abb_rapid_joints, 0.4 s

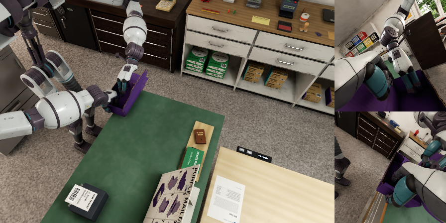R joints 79 54 -100 118 82 -42 -30, 463 -99 870, -1 -6 -100, 2 100 -6, 26, tips 21 35 153, 30 80 154, 6 82 154. L joints 66 48 -82 114 98 -22 -38, 528 -45 962, 5 -47 -88, -19 86 -47, 0, tips 30 -54 100, 26 -59 154, 8 -55 93. Torso joints 553. Base. Camera 1019 -703 1879, -19 56 -81, 93 36 3
T_ROB_R: MoveAbsJ [78.8,54.2,-99.9,117.7,82.4,-41.7,-30.3], vmax, fine, tool0;
T_ROB_R: g_MoveTo 25.7;
T_ROB_R: Set_thumb [21.5,35.1,152.9];
T_ROB_R: Set_index [29.5,80.4,154.5];
T_ROB_R: Set_middle [6.2,81.9,154.2];
T_ROB_L: MoveAbsJ [66.2,48.4,-82.1,113.7,98.2,-22.5,-37.5], vmax, fine, tool0;
T_ROB_L: g_MoveTo 0.0;
T_ROB_L: Set_thumb [30.0,-54.3,99.9];
T_ROB_L: Set_index [26.1,-59.5,153.6];
T_ROB_L: Set_middle [8.3,-54.5,93.3];
Set_torso [553.2];
Set_base [0.0,0.0,0.0];

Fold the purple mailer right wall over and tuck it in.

T_ROB_R: MoveAbsJ [78.7,54.7,-99.9,117.8,82.8,-41.7,-30.9], vmax, fine, tool0;
T_ROB_R: g_MoveTo 10.0;
T_ROB_R: Set_thumb [22.4,45.0,150.3];
T_ROB_R: Set_index [29.7,72.4,152.5];
T_ROB_R: Set_middle [6.2,77.7,153.4];
T_ROB_L: MoveAbsJ [66.1,48.3,-82.1,113.6,98.2,-22.5,-37.5], vmax, fine, tool0;
T_ROB_L: Set_thumb [29.4,-54.7,100.3];
T_ROB_L: Set_index [26.0,-59.3,153.9];
T_ROB_L: Set_middle [8.3,-54.5,93.2];
Set_base [0.1,0.1,0.0];
